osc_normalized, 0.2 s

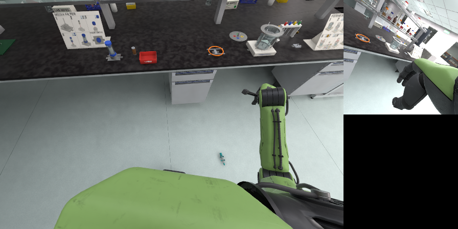R 553 -366 1125, 17 -14 -97, 84 -50 22, 37, tips 15 21 124, 24 73 126, 6 73 125, -10 40 66. Base. Camera 115 8 1652, 48 6 -87, 13 -99 0

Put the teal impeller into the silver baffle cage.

[-0.064, -0.110, -0.131, 0.105, -0.134, -0.139, 0.22, 0.000, 0.015, -0.003, 0.000, 0.000, 0.000, 0.003, 0.005, -0.003, 0.000, 0.000, 0.000, 0.000, 0.000, 0.000]
